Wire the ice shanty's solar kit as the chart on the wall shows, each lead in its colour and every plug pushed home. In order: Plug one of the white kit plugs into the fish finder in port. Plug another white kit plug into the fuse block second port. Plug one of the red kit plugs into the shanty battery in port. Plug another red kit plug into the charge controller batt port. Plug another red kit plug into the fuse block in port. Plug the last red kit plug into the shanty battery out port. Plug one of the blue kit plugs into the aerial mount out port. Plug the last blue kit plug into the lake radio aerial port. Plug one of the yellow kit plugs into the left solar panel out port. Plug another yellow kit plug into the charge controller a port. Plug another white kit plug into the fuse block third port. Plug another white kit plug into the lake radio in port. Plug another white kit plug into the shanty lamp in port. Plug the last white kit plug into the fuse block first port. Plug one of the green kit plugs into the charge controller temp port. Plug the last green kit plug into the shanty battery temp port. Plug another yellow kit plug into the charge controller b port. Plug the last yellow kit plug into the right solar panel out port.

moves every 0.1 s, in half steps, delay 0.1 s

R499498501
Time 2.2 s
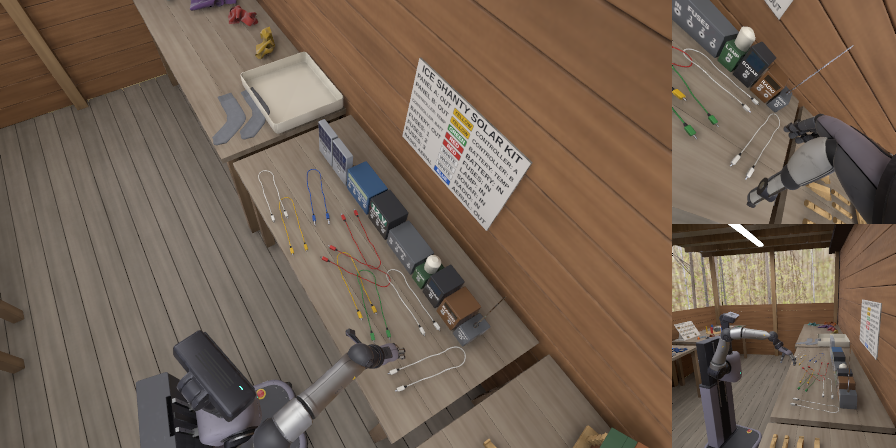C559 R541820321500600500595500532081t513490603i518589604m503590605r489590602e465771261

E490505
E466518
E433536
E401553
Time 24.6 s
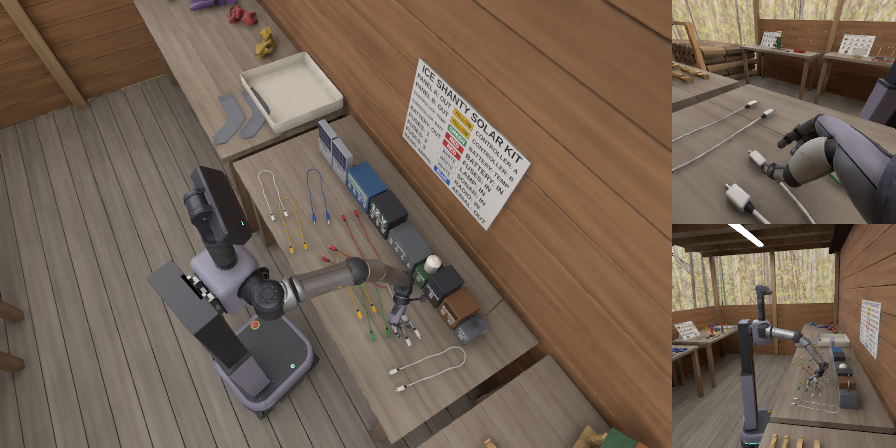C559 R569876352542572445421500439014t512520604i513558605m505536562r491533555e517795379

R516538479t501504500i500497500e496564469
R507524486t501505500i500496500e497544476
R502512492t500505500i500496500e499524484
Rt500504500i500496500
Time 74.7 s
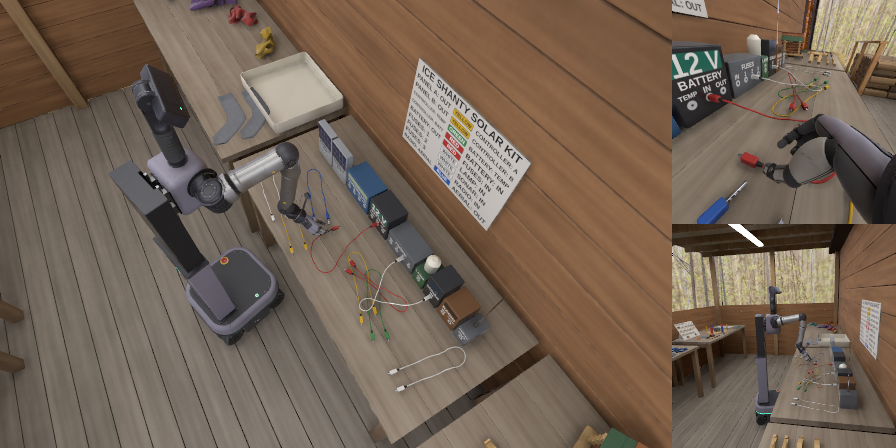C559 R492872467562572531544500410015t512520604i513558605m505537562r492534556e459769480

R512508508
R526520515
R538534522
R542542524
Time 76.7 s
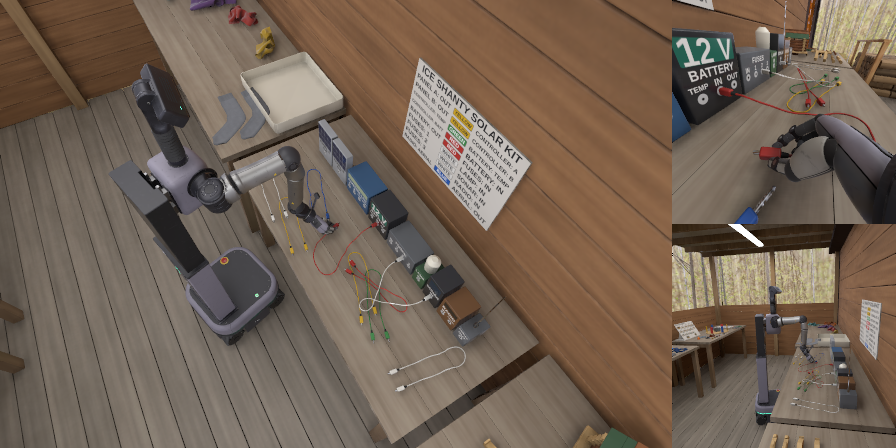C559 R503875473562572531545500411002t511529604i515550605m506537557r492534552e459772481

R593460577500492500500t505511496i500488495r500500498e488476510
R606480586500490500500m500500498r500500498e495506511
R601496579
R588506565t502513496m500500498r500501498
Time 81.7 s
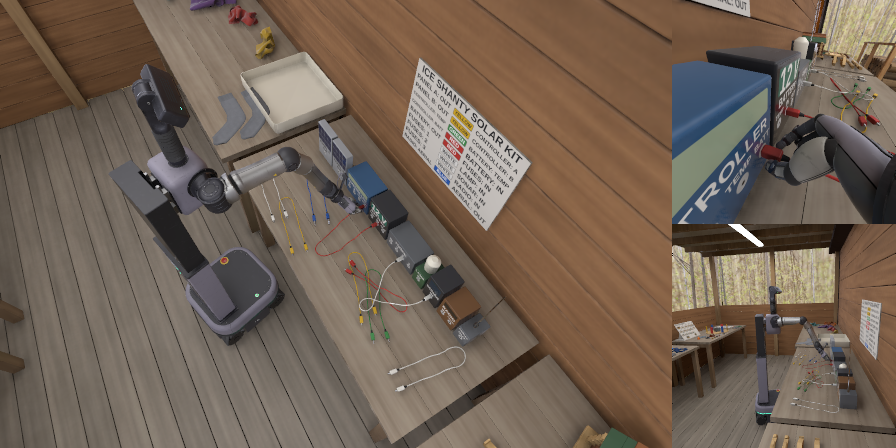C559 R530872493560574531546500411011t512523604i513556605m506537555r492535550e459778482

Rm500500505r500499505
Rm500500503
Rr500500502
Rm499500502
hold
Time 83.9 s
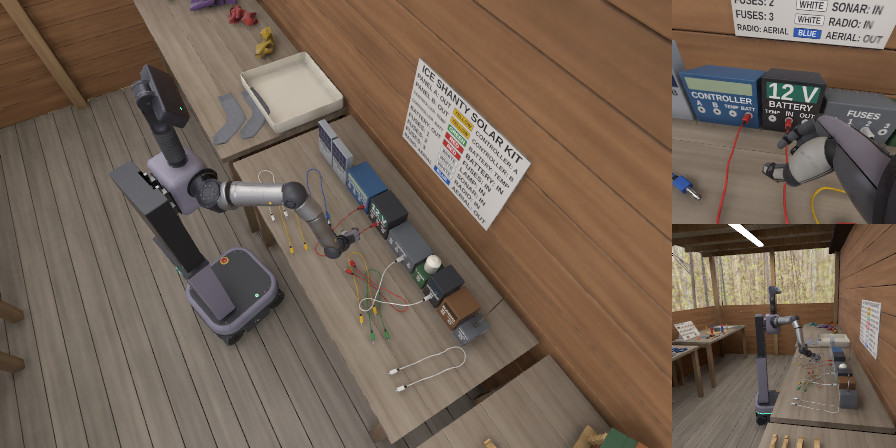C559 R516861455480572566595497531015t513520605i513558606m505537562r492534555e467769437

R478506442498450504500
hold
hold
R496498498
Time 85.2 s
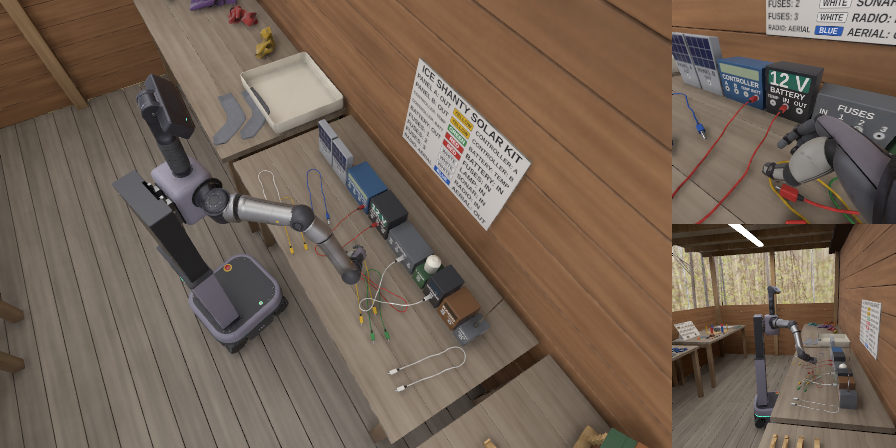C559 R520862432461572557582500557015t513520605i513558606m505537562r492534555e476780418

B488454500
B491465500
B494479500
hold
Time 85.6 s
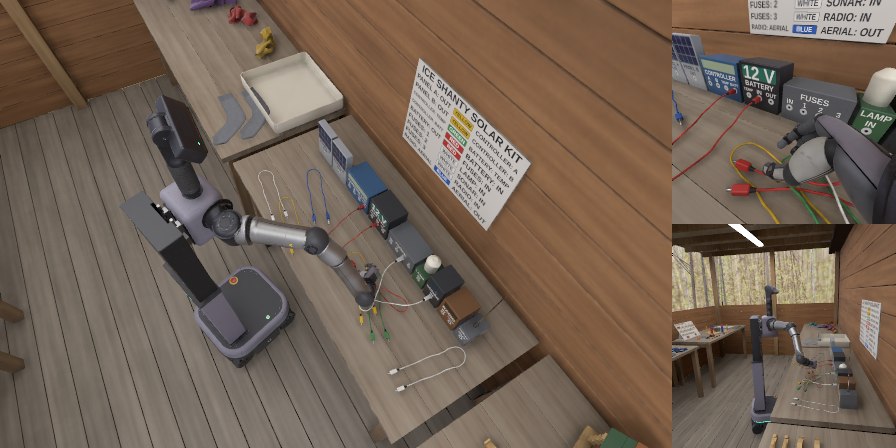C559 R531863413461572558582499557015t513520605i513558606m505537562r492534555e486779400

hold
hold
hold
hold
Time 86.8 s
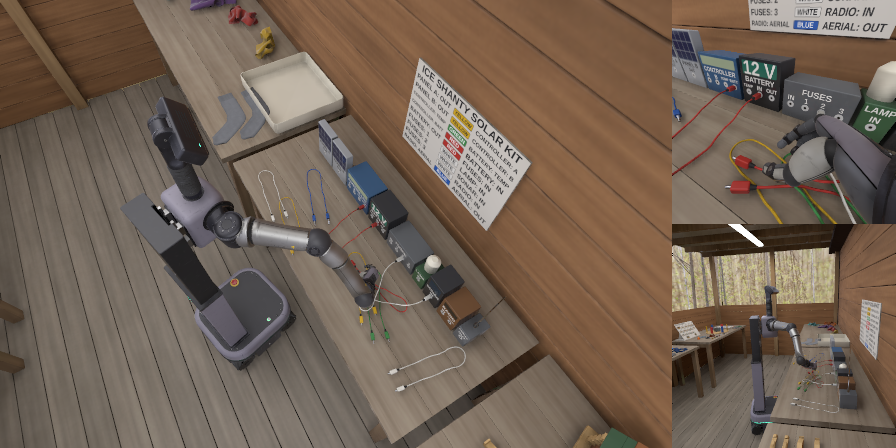C559 R529867416461572557582500557015t513520605i513558606m505537562r492534555e487781400

hold
hold
hold
R497500501
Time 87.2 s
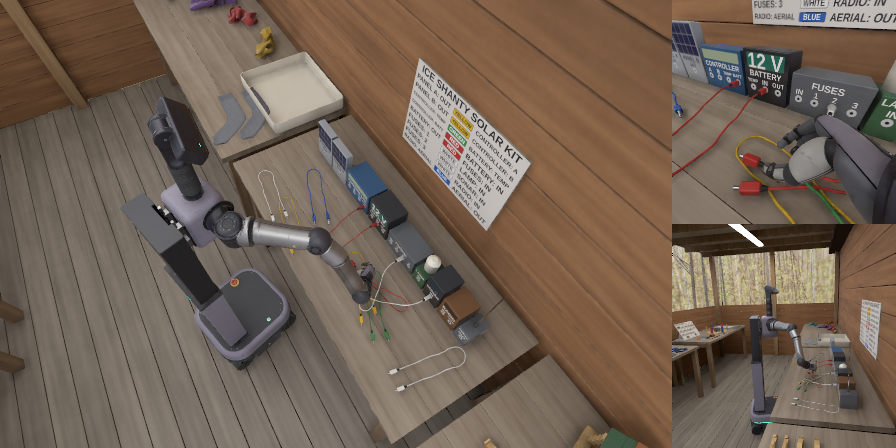C559 R527871420460572557582500557015t513520605i513558606m505537562r492534555e488783402

hold
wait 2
R486506515t500504500i500496500
R475516530501498498500t500507499i500494499
R466528543t500503500i500497500
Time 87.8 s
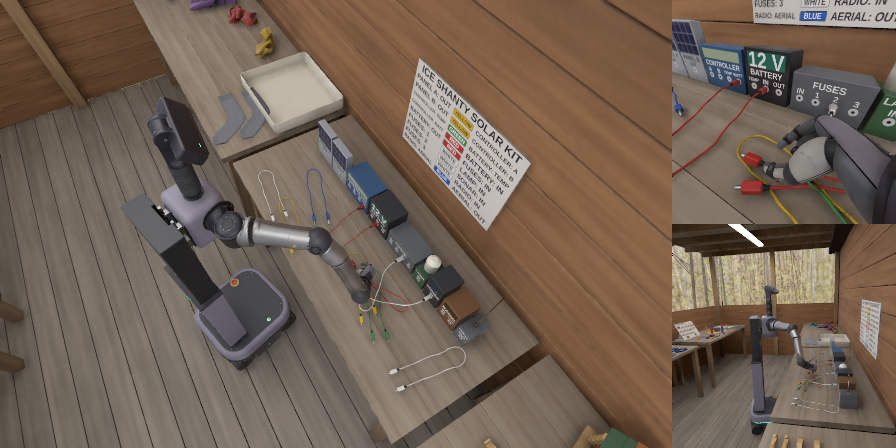C559 R526872421460572557582500557011t513523605i513556605m505537562r492534555e488783403

R466538543
R475544532
R486542518
R492530507
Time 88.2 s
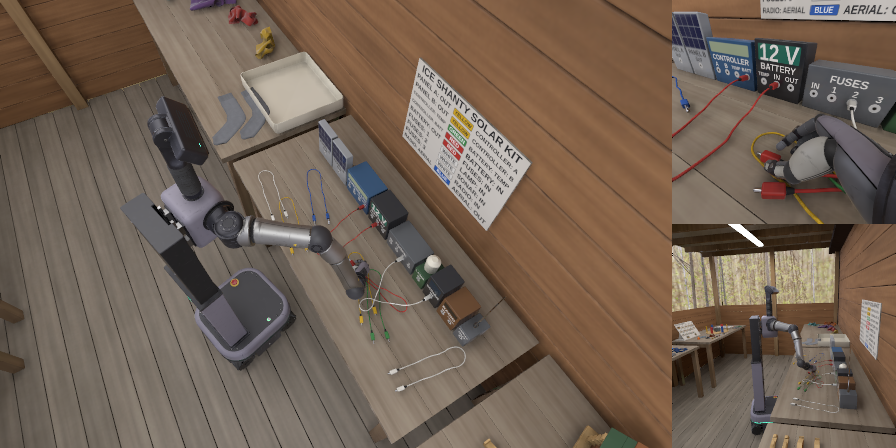C559 R522878427460572557582500557010t513524605i513555606m505537562r492534555e488785405

Rt500505500i500495500
Rt500506500i501494500
R499500502t500506500i501494500
Rt500503499
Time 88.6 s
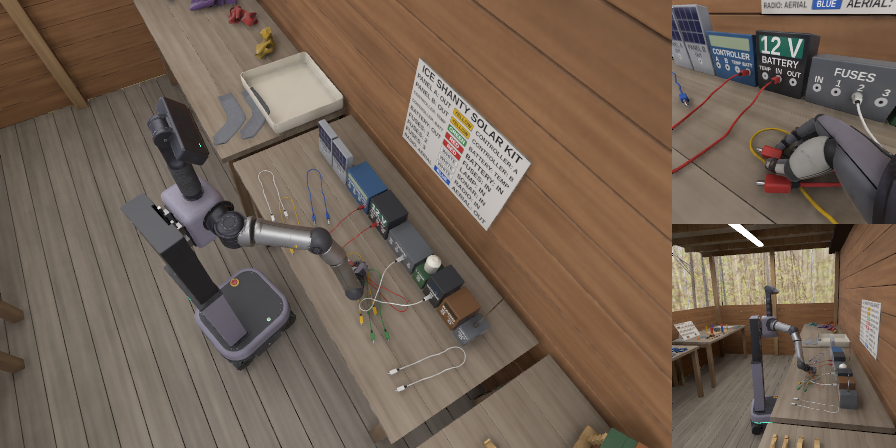C559 R522881427460572557582500558005t513527605i513552606m505537562r492534555e488788405

Rt501514495i502486495m500500499r500500499
Rt502525490i504475489m500500497r500500497
R497494501t503530486i505470484
R497472501m500500497
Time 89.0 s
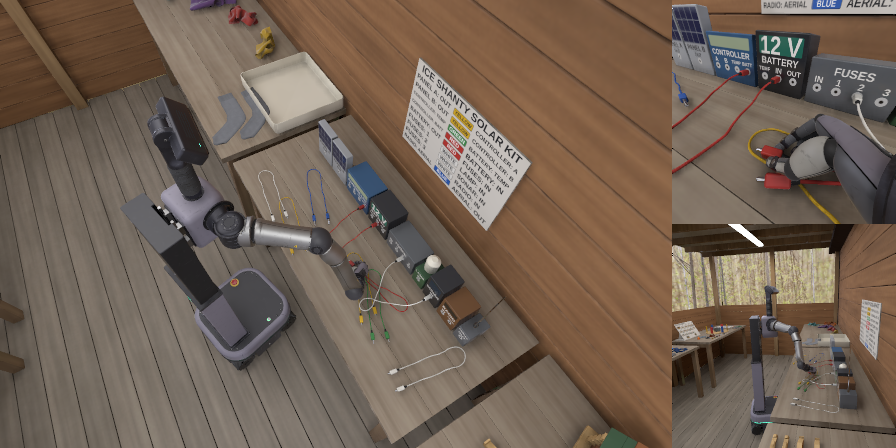C559 R522881427460572557582500557002t513529605i513550606m505537560r492534553e488788405

R499446502500504500500i505471485m500500497r500500498
R508426506500530500500r500500498
R515422510500560500500m500500497r500500498e490392477
R523432516500582500500
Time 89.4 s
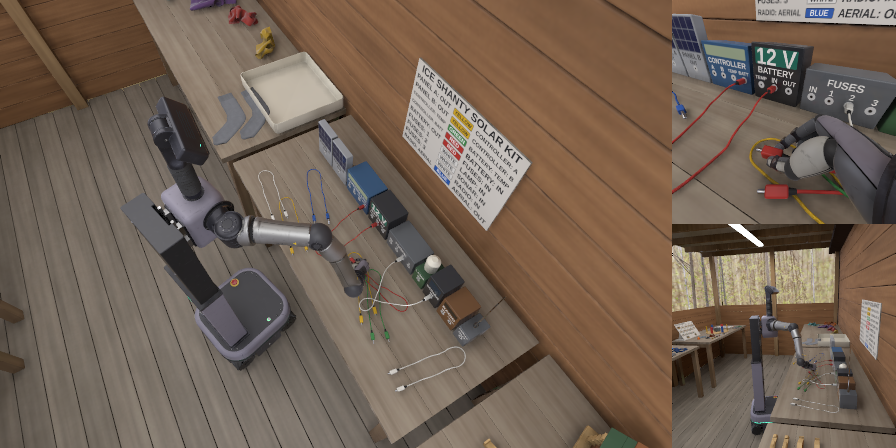C559 R523873428465572560586499551001t513530604i514550606m505537557r492534551e488781405

R529448522502592501500m500500498r500501498
R534466526501596503500i505471485m500500498
R538480531501596503500
R540492532501598503500m500501498r500501498e499478554
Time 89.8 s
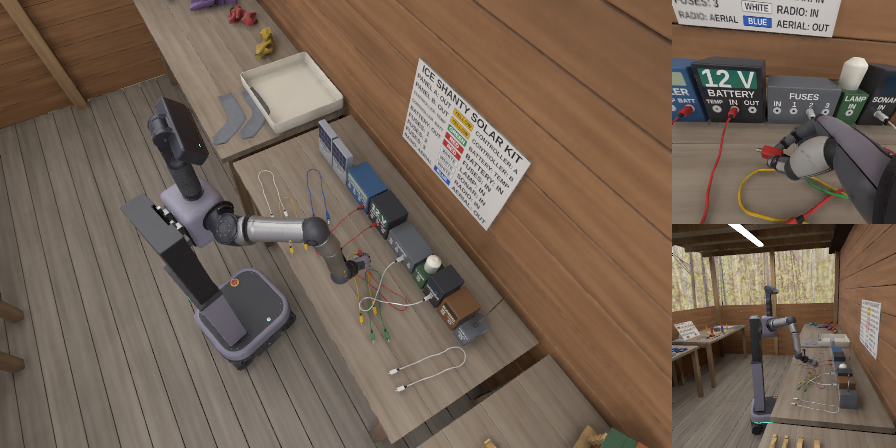C559 R531865432504571570600499496001t513530604i513550606m505537554r492535549e485765402

R540504532499598502500e503494585
R540516532499600502500e503510612
R541524534497600501500
R546530537498600499500
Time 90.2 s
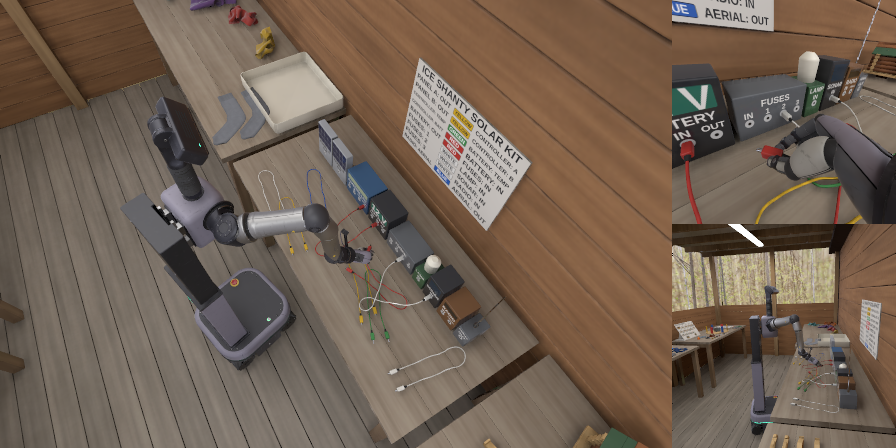C559 R538865436534571561587500451002t513530604i513550606m505538553r492536547e486764412

R550534544500594500500
R554532548500572500500
R554526548502544501500
R540516536
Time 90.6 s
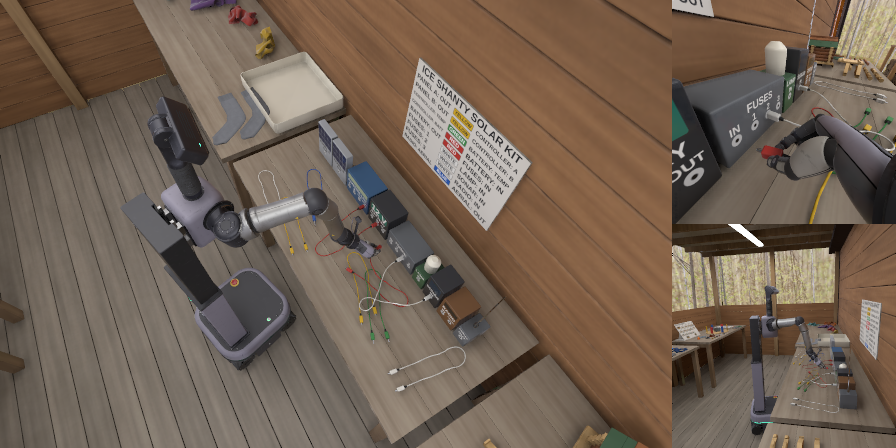C559 R548870442558572538555499417002t513530604i513550606m505538553r492536547e484771432

hold
R508500506
hold
hold
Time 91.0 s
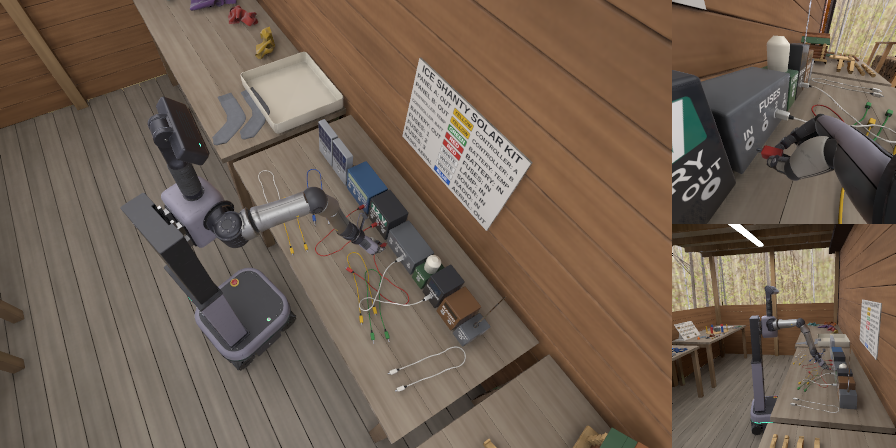C559 R552872445560572535551500414002t513530604i513550606m505538553r492536547e484775437

hold
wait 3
R499498502501510498500
R500498504502520496500
R499498506503526495500
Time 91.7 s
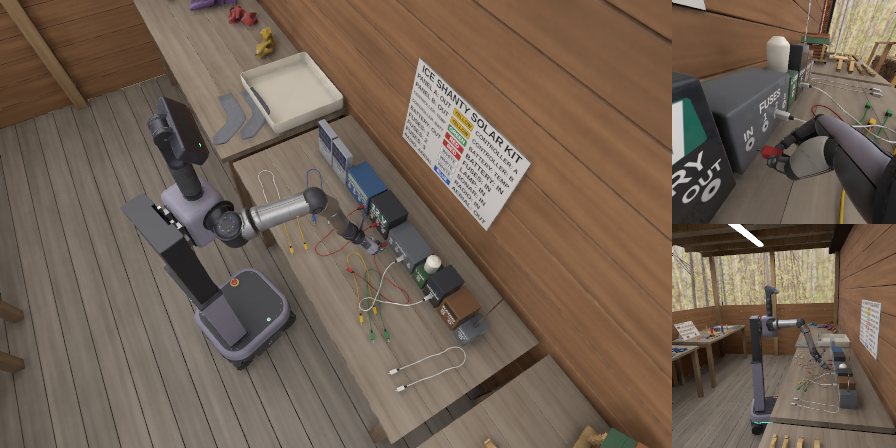C559 R552872445560572535550500413002t513530604i513550606m505538553r492536547e483776437

R500498509503528495500
R503498508
R505498507501512498500
R508498506
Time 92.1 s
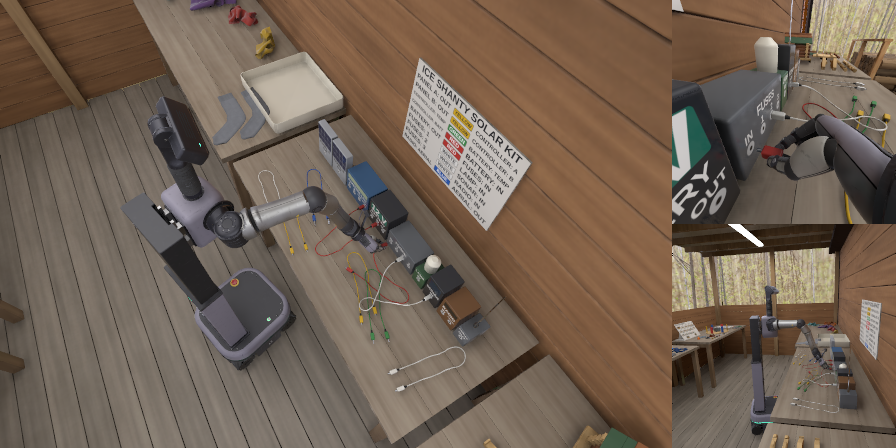C559 R553872446566570527537500407002t513530604i513550606m505538553r492536547e483778439

R510498507
R510498507
R509498509
R509496509
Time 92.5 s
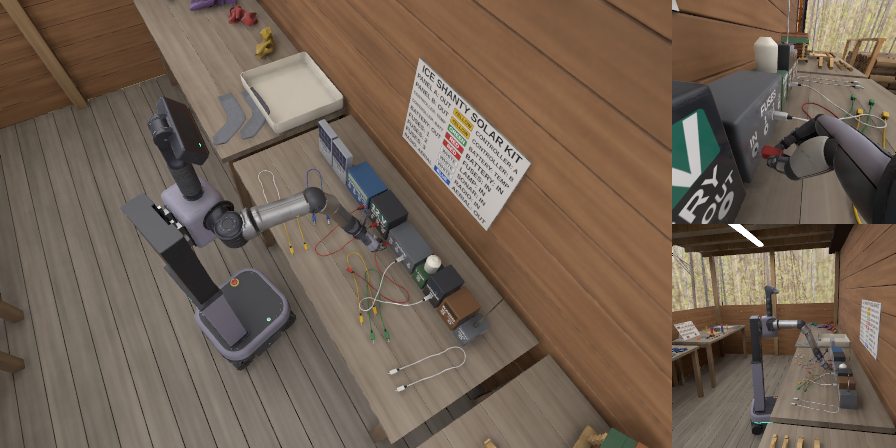C559 R554872447567570525535500406002t513530604i513550606m505538553r492536547e483780440

R511496510
R514496512
R515496514
R517498515
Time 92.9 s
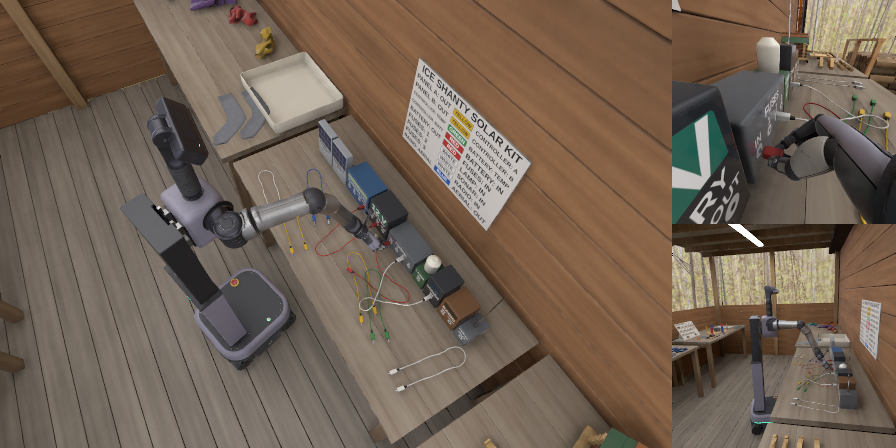C559 R556872448567570525535500406001t511531604i513551606m505538553r492536547e483781440

R516498517
R517498515
R513500514
R511498513501498498500
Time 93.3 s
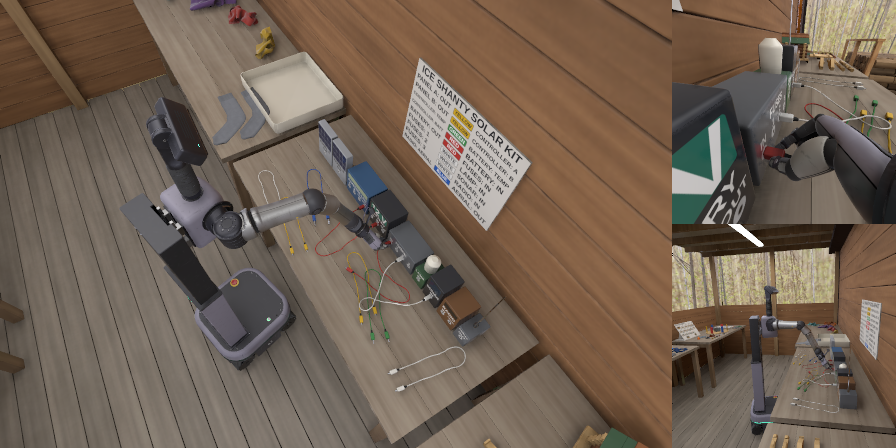C559 R557872448567570525535500406001t510531604i513551606m505538553r492536547e483782440

hold
hold
hold
R504500506
R499500502
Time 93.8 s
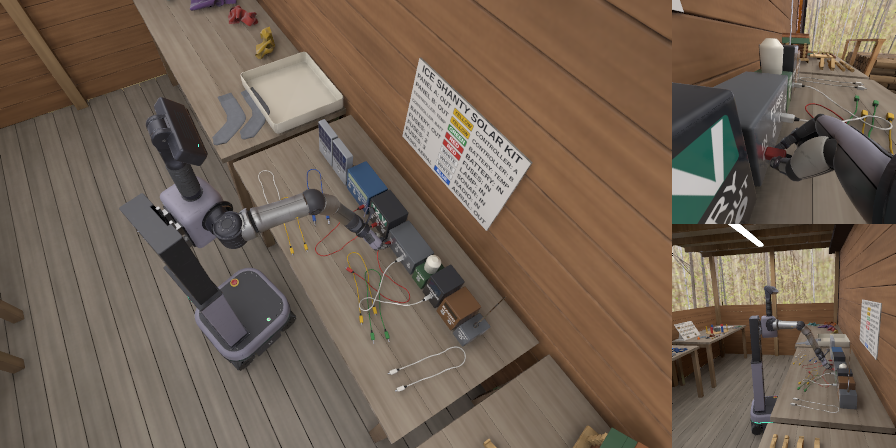C559 R557872449567570525535500406001t509532604i513551606m505538553r492536547e483782440

R494500499
R493500496t505521492i504476490r500501500
Rt501507498i501492498r500501500
R494498499t499500500i499501500r500499500
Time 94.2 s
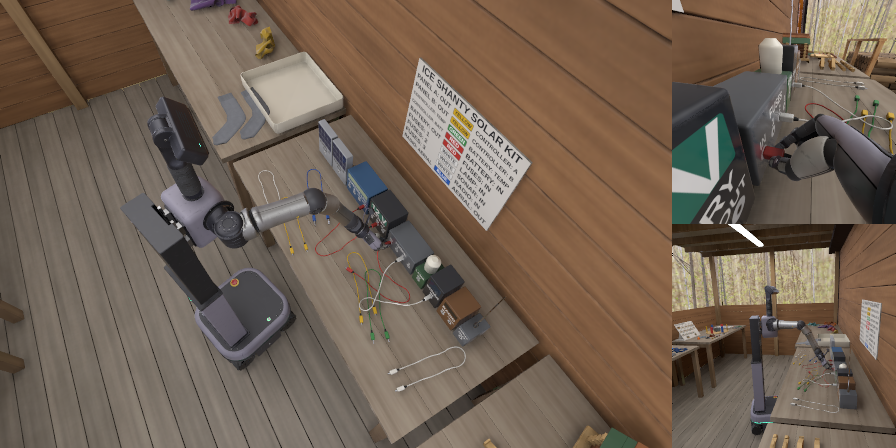C559 R557872448568569526535500406002t511531604i514552607m505538553r492536547e483781440

Rt499498500i499502500r500499500
Rt499497499i499503499
Rt499496499i499503499
Rt501493500i500505499m500498503r500499504
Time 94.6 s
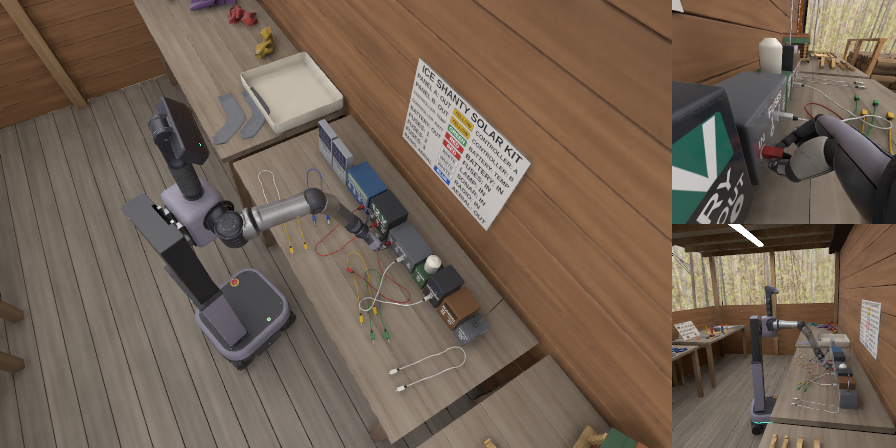C559 R557872448567569526535500406007t510528604i512555606m505538553r492535547e483781440

Rt502495501i500503500m500497504r500498505
Rt502496501i500501500m500499504r500499506
Ri500499500m500500503r500500505
Rt501499500m500500502
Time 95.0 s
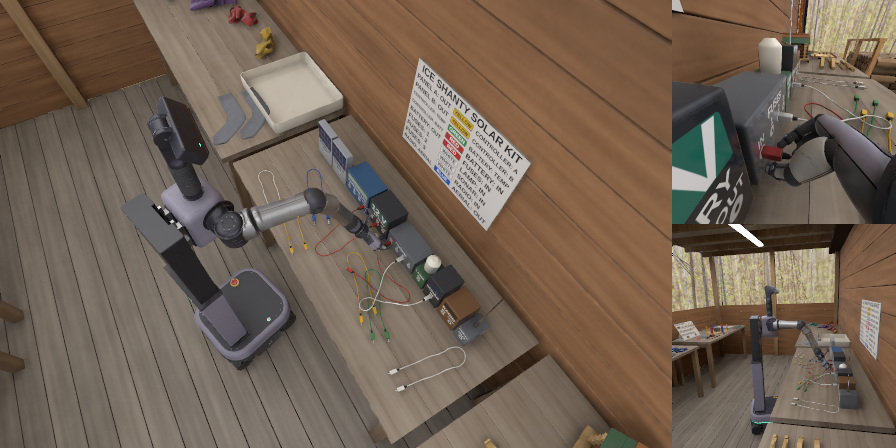C559 R556872448567569526535500407013t511522604i513558606m505536557r492534553e483781440

Rt501500500m500500502
Rm500500502
Rm500500502
R496492498t500498500i500501500m500500502
R485472490500498500500m500500502
R472450481500492500500m500500502
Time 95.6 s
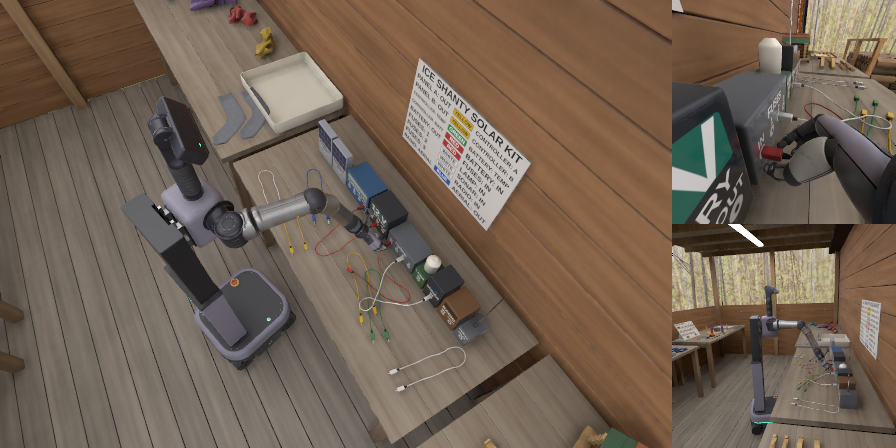C559 R556872448567569526535500407013t512522604i513558606m505536560r492534555e483781440

R462442465498468499500
R459448449498442499500m500501501
R459466440499422502500m500501501
R460486439500410504500
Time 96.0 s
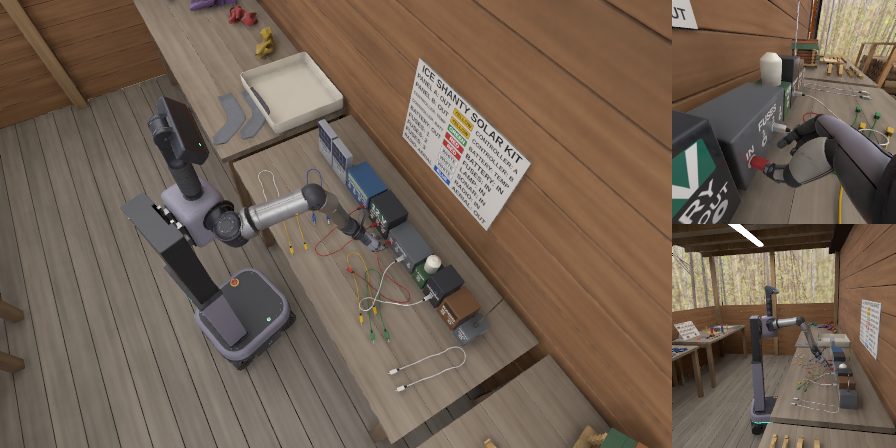C559 R552864444564569534548498412015t512520604i513559606m505536562r492534555e483769435

R462498442500404504500e518480352
R465502446501402503500e509496343
R468502450500402500500e501508359
R470502449498402499500e498518395
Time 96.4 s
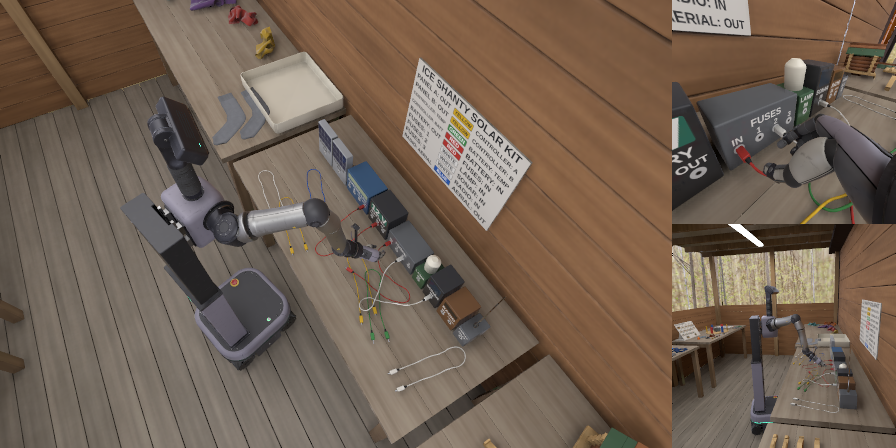C559 R547862435539570560584499446015t512520604i513559606m505537562r492534555e486764414

R471502447498402499500e497526427
R474502446496400500500e503540454
R473506443495396502500e507556474
R470508444495394502500e512578490
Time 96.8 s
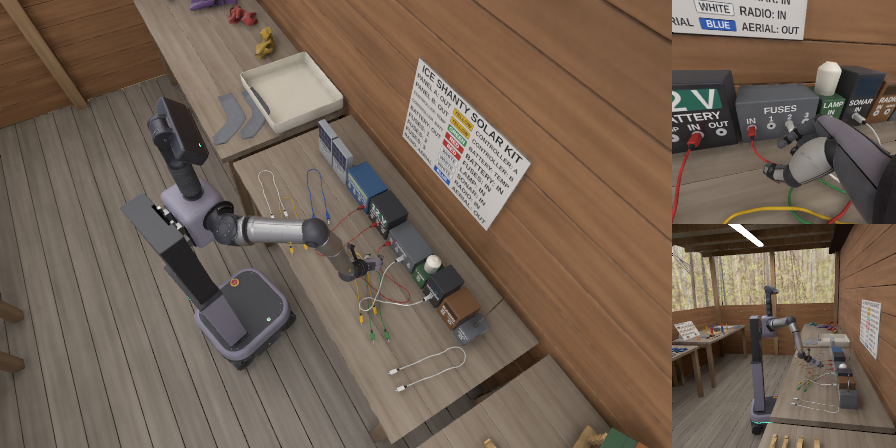C559 R541862427499570571600498504015t512520604i513559606m505537562r492534555e486769399

R467512442495392502500
R463518445495396502500
R462522447495402502500
R455530461496418503500
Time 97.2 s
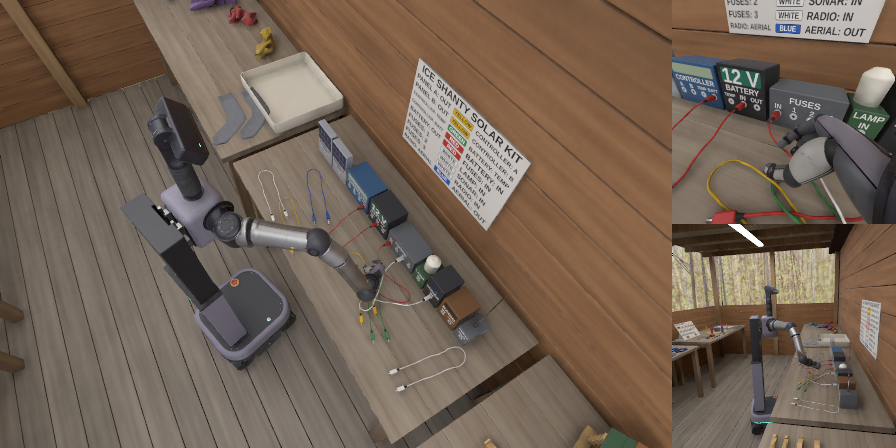C559 R536864418465572560585498552015t512520604i513559606m505537562r492534555e487781399

R447542481497436501500
R452540498499456502500
R467526503500476500500
hold
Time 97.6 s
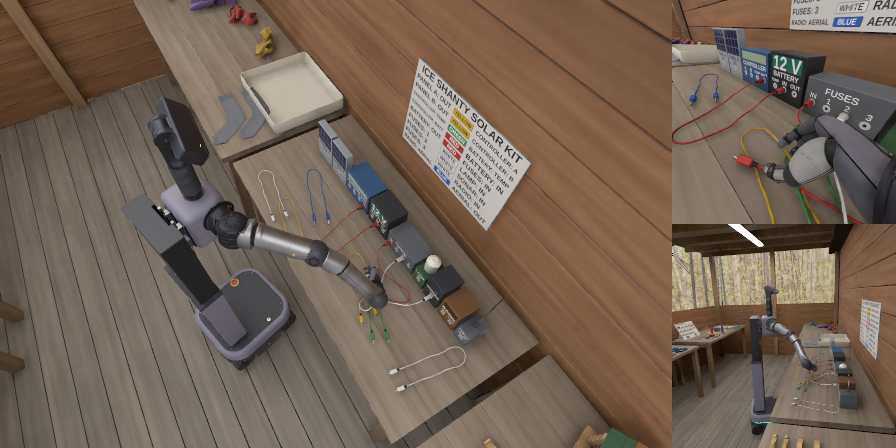C559 R528871413443572539557500582015t512520604i513559606m505537562r492534555e485800399

hold
hold
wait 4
R496498503
hold
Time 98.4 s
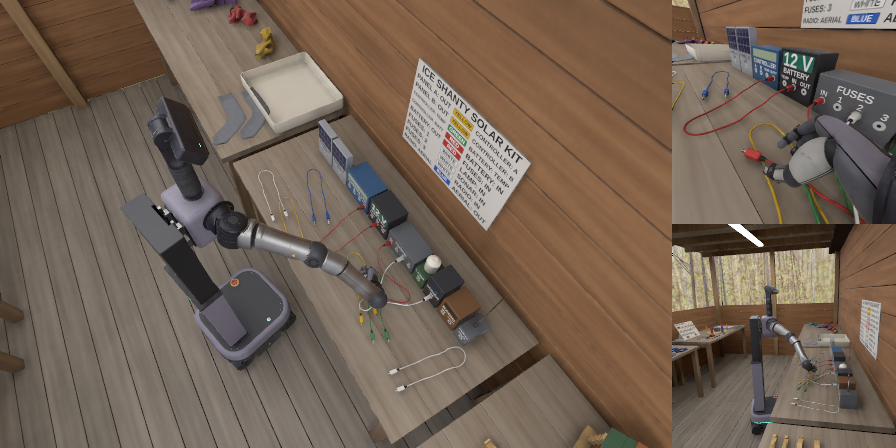C559 R527872413442572538555500584015t512520604i513559606m505537562r492534555e485800399

hold
hold
R486508515497502496500
R473518527496502494500
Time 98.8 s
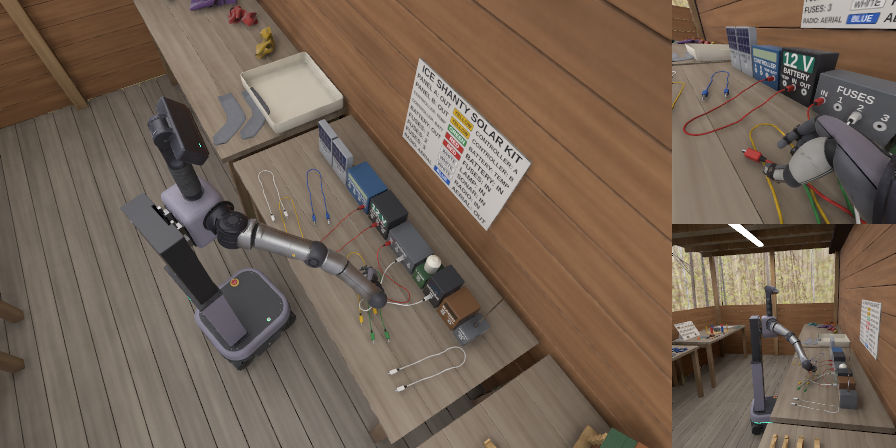C559 R526872414442572538555500584015t512520604i513559606m505537562r492534555e485799399

R461528536496504491500
R458534537494504490500
R462538530
R471536521496502495500t501504500i500494500
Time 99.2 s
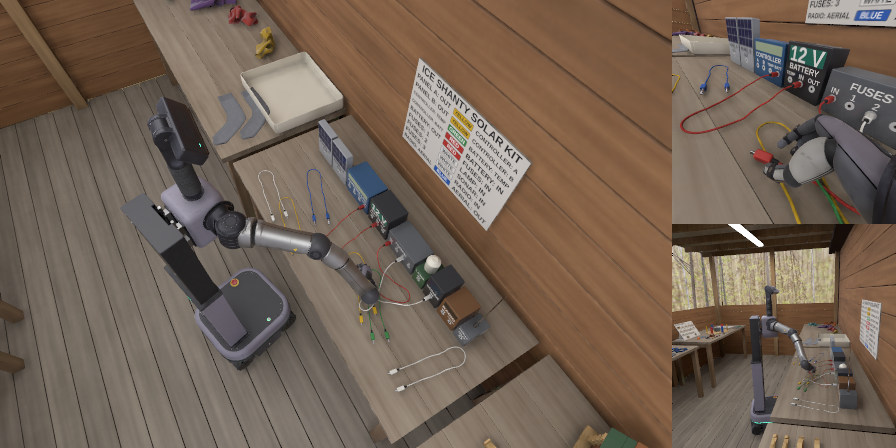C559 R522877419446576538557499582015t512520604i513559606m505537562r492534555e487793403

R483526511t500505500i500493500
Ri500493499
Rt500504500i501493499
Rt500504500i501494500
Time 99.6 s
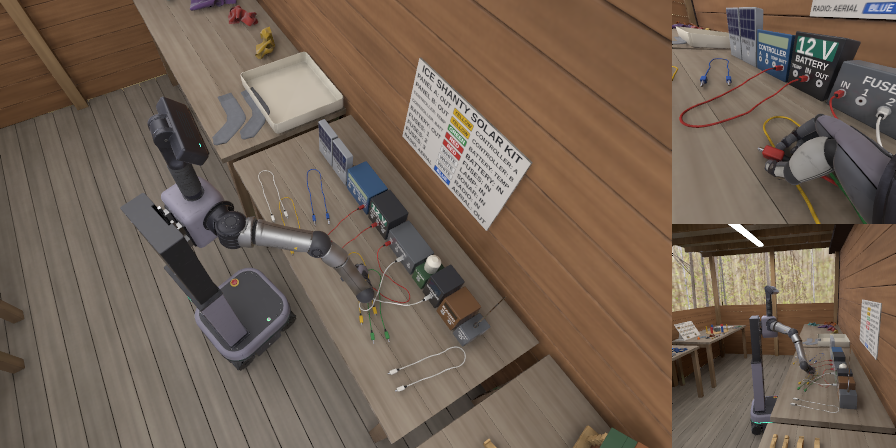C559 R519881420447577537557500582007t512525604i513552605m505537562r492534555e487793405

Rt500504500
Rt501507498i501493498
Rt502519494i503482493m500500498r500500498
Rt503528488i505473486m500500497
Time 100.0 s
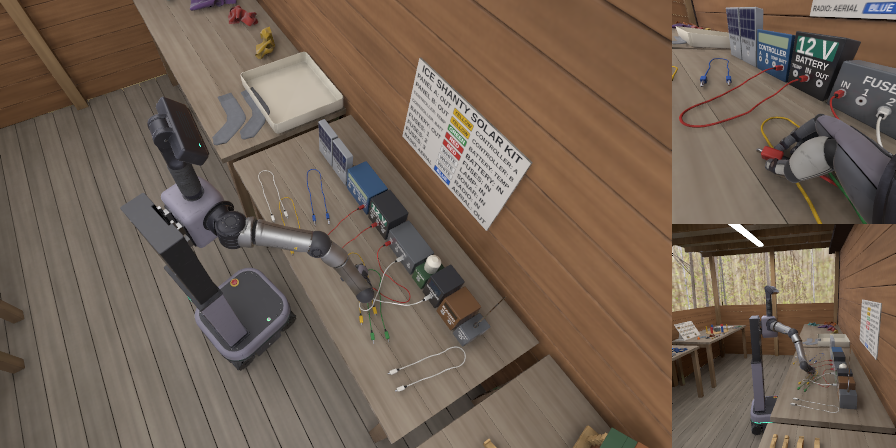C559 R519881420448577537557500582003t513527604i514549606m505537562r492534555e487793405

Rt503529487i505472485r500500498
R497494501m500500497r500500498
R498468504r500500498
R501440507500504500500i505472485m500500497r500500498e505434496
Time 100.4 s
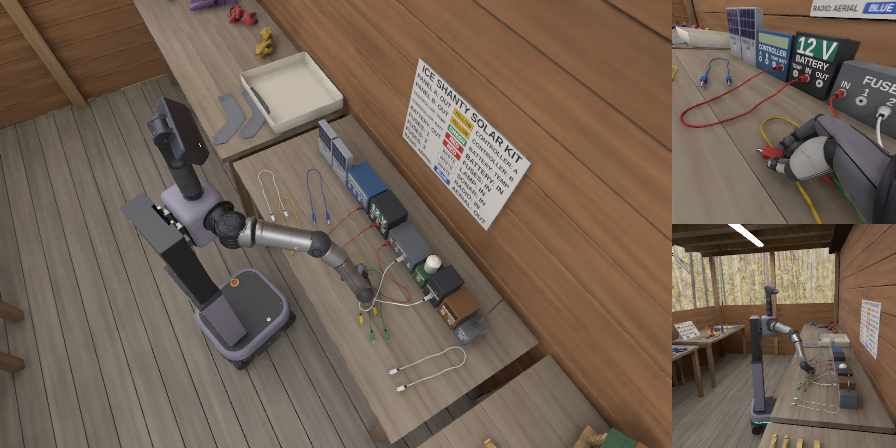C559 R519881420447577537557500582002t512528604i514549606m505537559r492534552e487793405

R513418531500520500500r500500498
R526412558501540503500
R536428579502566501500m500500498r500500498
R538450587504586502500
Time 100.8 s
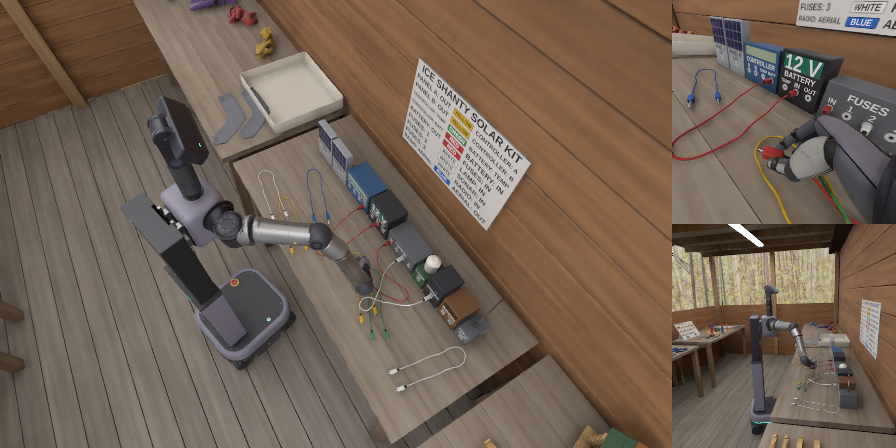C559 R523868428455576546571499570002t512528604i514549606m505537556r492534550e488776406

R533474580504600502500
R527490570505604503500m500500498r500501498
R519500559504604505500
R511506553504602505500e496480529
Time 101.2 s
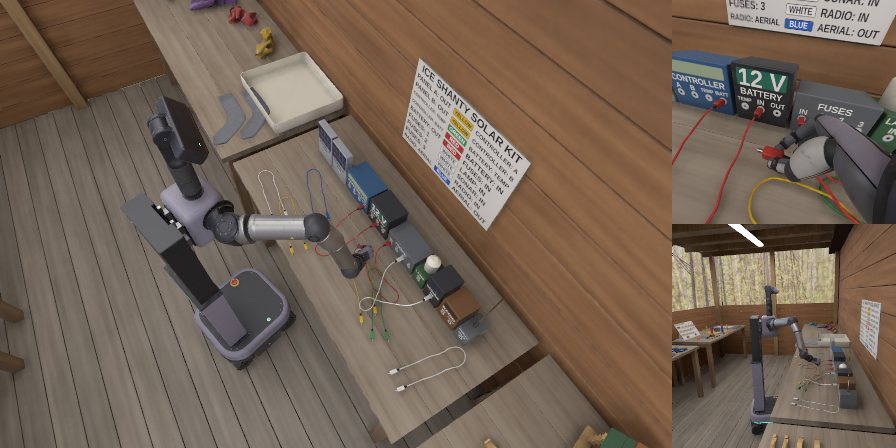C559 R529865440483575564596498529002t512528604i514549606m505537554r492535548e486767405

R509512548503602504500
R508518545501604503500m500501499r500501499
R510522541500608500500
R511524539500608500500
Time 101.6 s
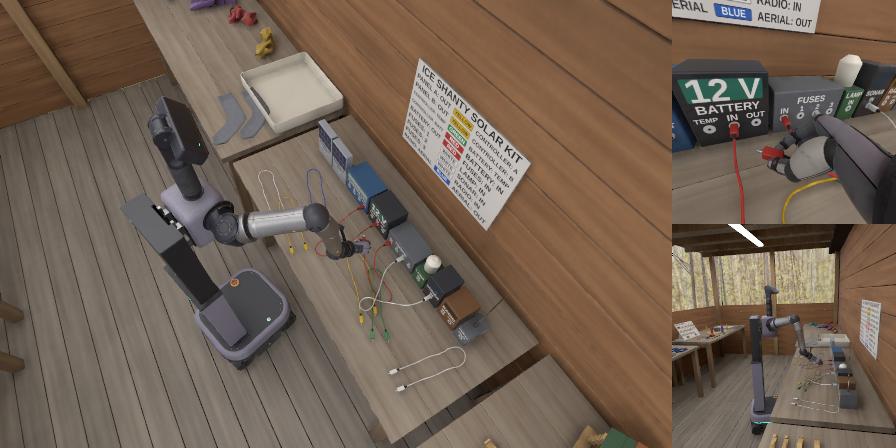C559 R533866448518573566596500473002t511529604i514549606m505538553r492536547e486764413

R516524540501610498500
R523522543502606496500
R534520547502584496500
R543520547503556499500
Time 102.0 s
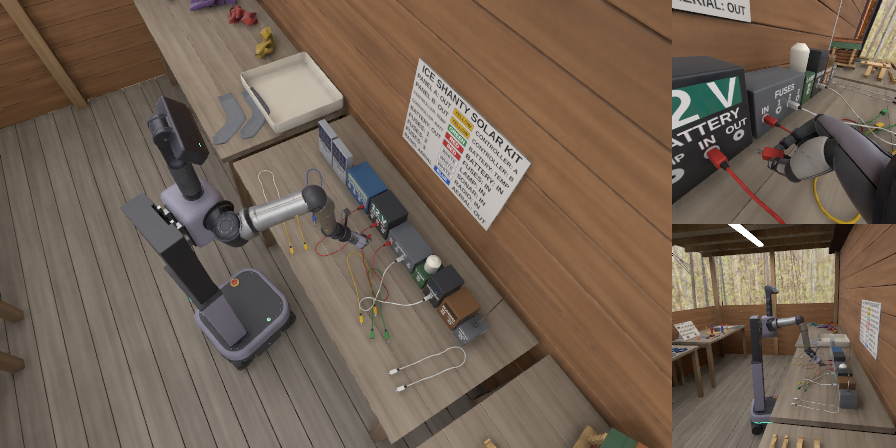C559 R538870454552572545566499425002t511529604i514549606m505538553r492536546e483769434

R538514535502532501500
hold
hold
Rt507528488
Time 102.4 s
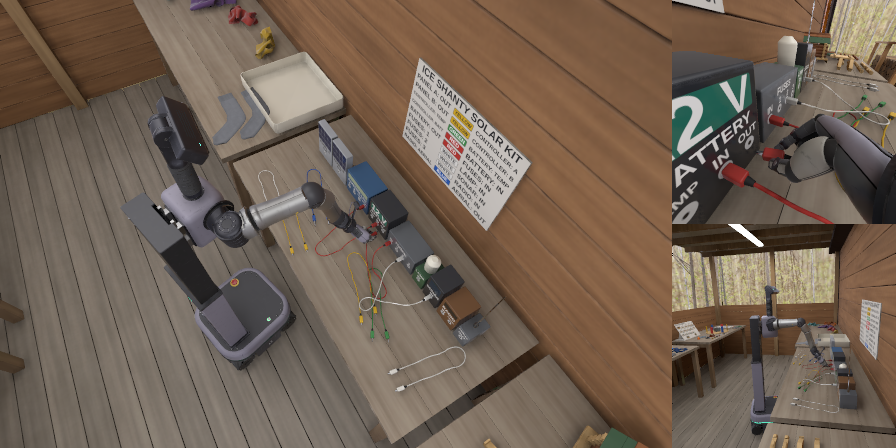C559 R544872459559572535550500414002t510529604i514549606m505538553r492536546e481775442

R499496502
hold
hold
hold
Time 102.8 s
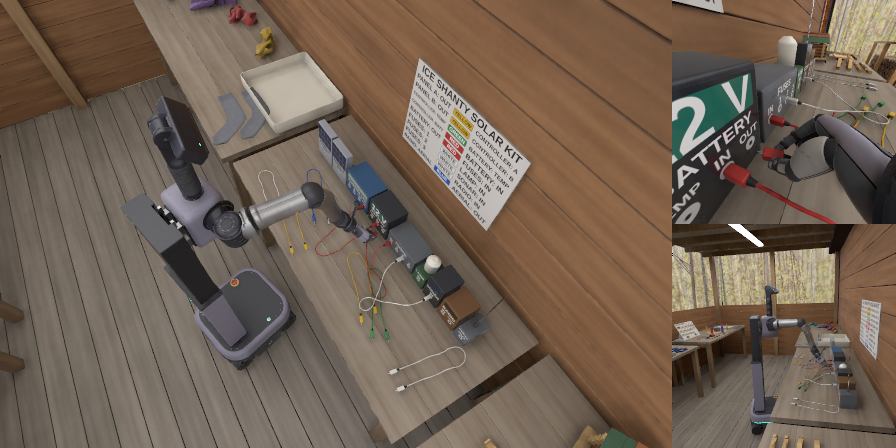C559 R544872459560572535550500413002t510529604i514549606m505538553r492536546e481776442

hold
hold
Rt507528487
R498498499
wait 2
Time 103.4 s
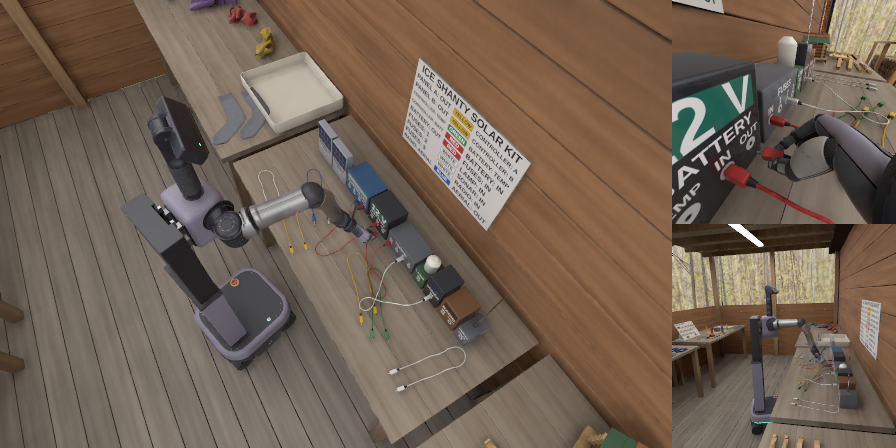C559 R544872459560572535550500413002t511529604i514549606m505538553r492536546e481776442

R498498499
hold
hold
Rt508528487
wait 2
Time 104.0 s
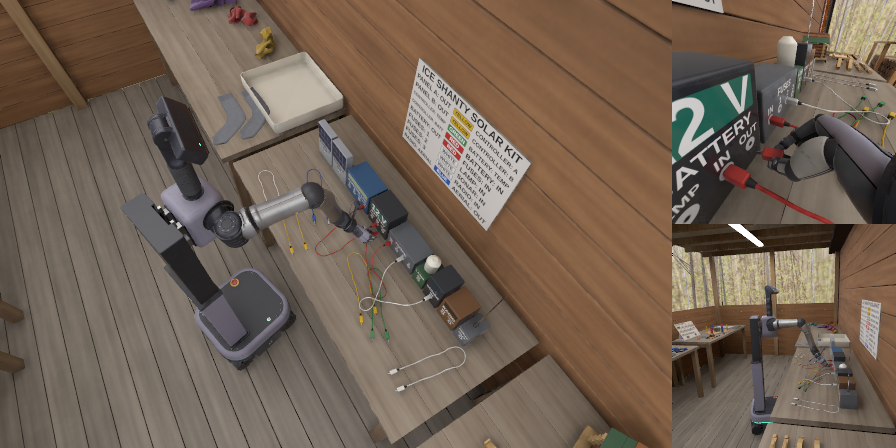C559 R544872459560572535550500413002t511529604i514549606m505538553r492536546e481776442

hold
hold
hold
hold
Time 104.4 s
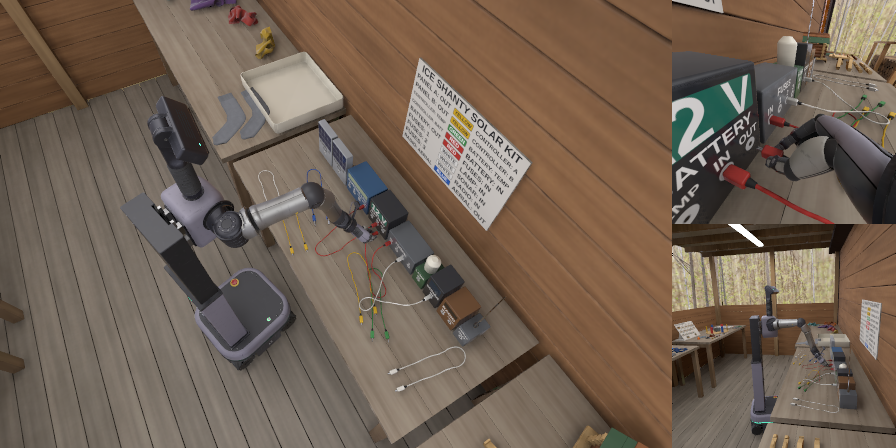C559 R544872459560572535550500413002t514528605i514549606m505538553r492536546e481776442

hold
Rt502528486
hold
hold
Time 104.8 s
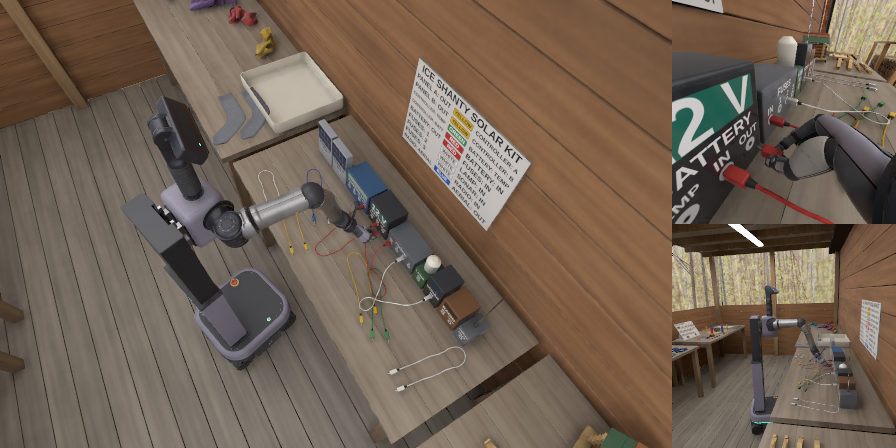C559 R544872459560572535550500413002t515529604i514549606m505538553r492536546e481776442

hold
hold
hold
hold
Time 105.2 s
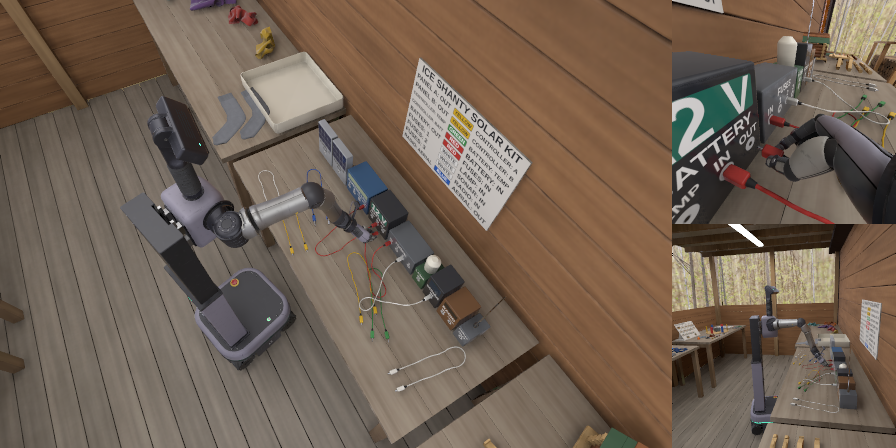C559 R544872459560572535550500413002t514529604i514549606m505538553r492536546e481776442

hold
Rt502527488
hold
hold
hold
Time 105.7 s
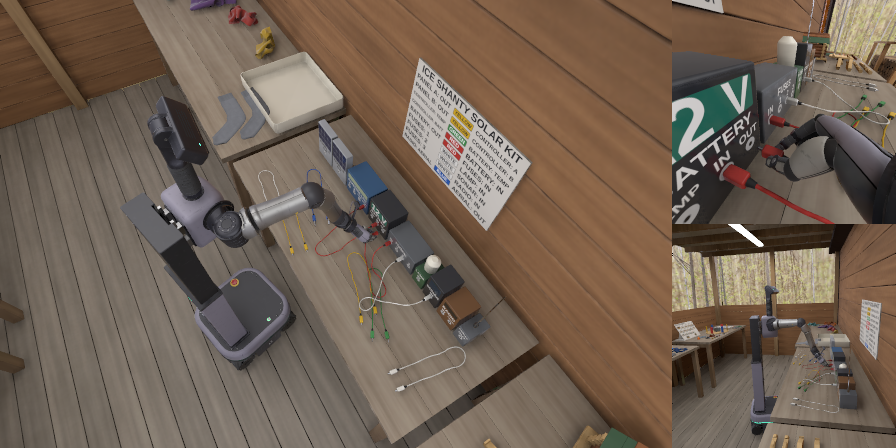C559 R544872459560572535550500413002t514529604i514549606m505538553r492536546e481776442

hold
Rt501527487
hold
hold
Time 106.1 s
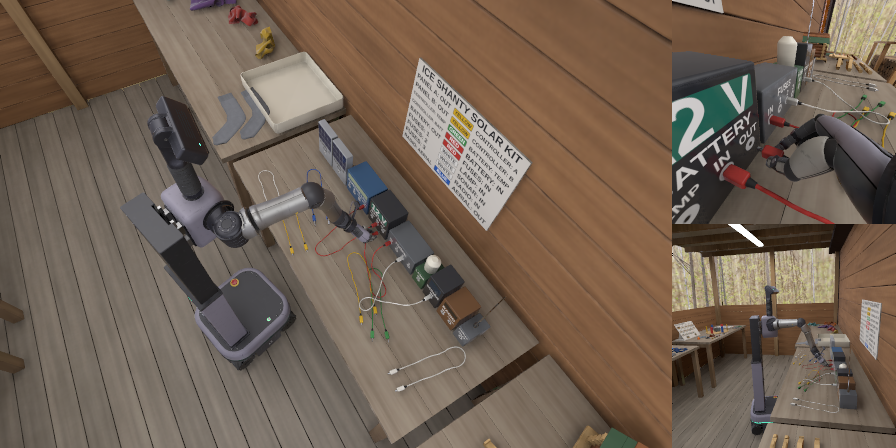C559 R544872459560572535550500413002t513529604i514549606m505538553r492536546e481776442

hold
hold
hold
R503498499496502503500
